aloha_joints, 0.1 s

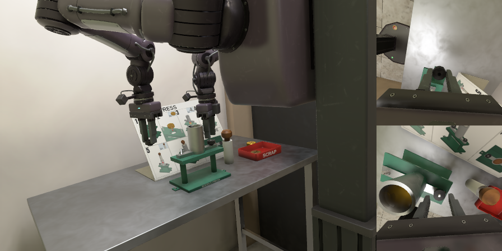R joints 99 26 -112 97 -71 5 131, 476 -97 166, 0 0 -100, 49 -87 0, 42. L joints 108 37 -116 106 -72 10 80, 465 163 208, 0 0 -100, 98 22 0, 31. Torso joints 805. Base. Camera -367 558 421, 82 -54 -20, -57 -81 -11
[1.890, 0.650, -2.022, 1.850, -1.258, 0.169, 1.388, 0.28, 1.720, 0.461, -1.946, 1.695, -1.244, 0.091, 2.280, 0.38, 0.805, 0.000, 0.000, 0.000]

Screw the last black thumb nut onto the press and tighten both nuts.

[1.870, 0.511, -2.000, 1.793, -1.241, 0.189, 1.878, 0.14, 1.861, 0.485, -2.008, 1.737, -1.231, 0.201, 2.172, 0.64, 0.804, 0.000, 0.000, 0.000]
